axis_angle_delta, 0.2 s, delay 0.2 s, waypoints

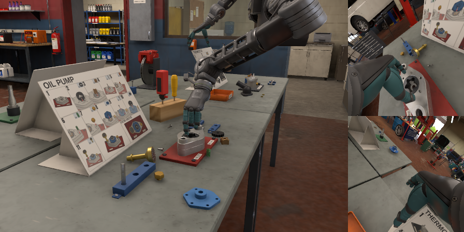R 355 -419 309, 0 0 -100, 100 0 0, 96, tips 15 -12 123, 21 106 124, 4 106 125, -13 107 122. L 376 479 79, 1 1 -100, -34 -94 -1, 45, tips 15 -6 124, 15 -88 125, 6 -44 74, -10 -40 66. Base. Camera 363 1449 417, 7 -95 -29, -100 -8 1

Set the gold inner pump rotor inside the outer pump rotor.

right position: 0.0 0.0 0.0
left position: -4.4 -3.4 2.8; rotation: 0.00 -0.01 1.00 10.7; gripper: 2.8; thumb: 0.1 -1.1 0.0; index: 0.0 1.3 0.0; middle: 0.0 0.0 0.0; ring: 0.0 0.0 -0.1
base: 0.0 0.1 0.0
